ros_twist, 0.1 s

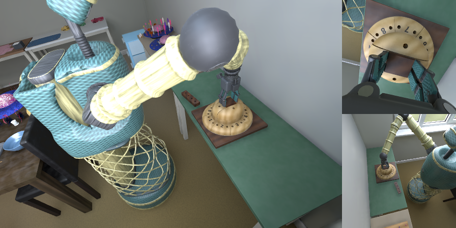R 672 -114 159, 0 -1 -100, 98 18 0, 62. Base. Camera 335 -764 803, 1 71 -71, 97 -17 -15

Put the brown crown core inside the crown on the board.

twist: {linear: {x: -0.005, y: -0.007, z: -0.001}, angular: {x: -0.05, y: -0.02, z: -0.02}}
gripper: {position: 0.072}
cmd_vel: {linear: {x: 0.000, y: 0.000}, angular: {z: 0.00}}
